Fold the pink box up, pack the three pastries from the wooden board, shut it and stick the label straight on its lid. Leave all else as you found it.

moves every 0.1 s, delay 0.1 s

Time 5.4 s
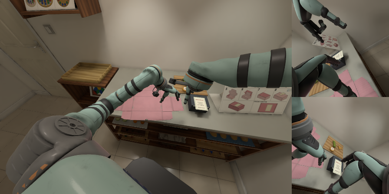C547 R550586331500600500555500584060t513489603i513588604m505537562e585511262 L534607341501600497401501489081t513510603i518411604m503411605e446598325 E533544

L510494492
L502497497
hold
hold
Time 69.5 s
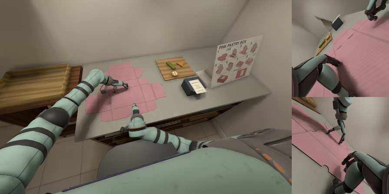C557 R489647313498597525491475596029t513511591i513568591m505537562e562624258 L460646358502600503409503459081t513510602i518411604m503410605e419589282 E486553

hold
R499502507 Lm500506502
R498502511 Lt502496501
R497502514
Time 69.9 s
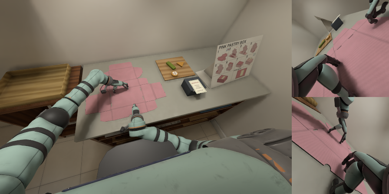C557 R489648314498597524491476597029t513511590i513568591m505537562e562624259 L460646358502600503409503459081t513510602i518411604m503410605e419590283 E486553

R497502515 Lt503496500
R498502511
R499501508
R499499507t501502500
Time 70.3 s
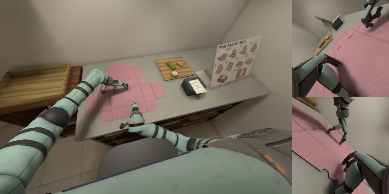C557 R488648318498597524491476597031t512509591i513568591m505537562e560624261 L460646359502600503409503459081t512510602i518411604m503410605e419590283 E486553

R499495506 Lt504496501m501507502
R499489507t501504499
R499484508e496500504 Lt504495501m501507502
R499482509t502505498e494499506
